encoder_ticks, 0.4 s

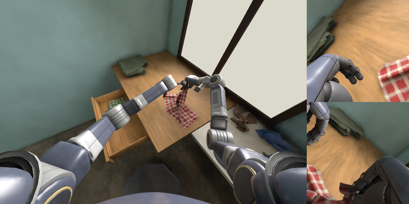R joints 24 43 -14 62 50 -66 -50, 669 -236 872, 26 17 -95, 78 54 31, 0, tips 16 38 125, 22 50 126, 3 45 124, -13 47 121, -27 49 110. L joints -14 60 -52 50 9 -77 64, 628 -72 847, 2 1 -100, -98 -17 -2, 41, tips 15 -19 124, 24 -75 125, 6 -76 125, -10 -40 66, -22 -39 60. Torso joints 553. Base. Head 0 52. Camera 110 -1 1408, 61 0 -79, 0 -100 0
2325,2540,1883,2759,2620,1300,1481,0,16,38,125,22,50,126,3,45,124,-13,47,121,-27,49,110,1886,2732,1458,2613,2150,1175,2771,41,15,-19,124,24,-75,125,6,-76,125,-10,-40,66,-22,-39,60,553,0,0,2048,2049,2639

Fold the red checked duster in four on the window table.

2325,2540,1883,2759,2621,1300,1480,0,20,76,105,19,28,114,5,36,120,-13,47,121,-27,50,110,1812,2773,1473,2449,2180,1294,2723,41,15,-19,124,24,-75,125,6,-76,125,-10,-41,66,-21,-39,60,553,0,0,2048,2049,2639
